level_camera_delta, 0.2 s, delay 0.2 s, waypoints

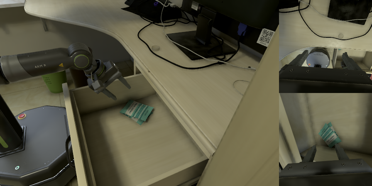R -68 435 530, 53 82 20, -77 57 -29, 60. L -6 111 787, 0 100 0, 40 0 -92, 110. Camera 574, 1 64 77, 100 -1 0

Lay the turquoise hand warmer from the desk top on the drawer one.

R500455499500499498500 L501500500500500500500
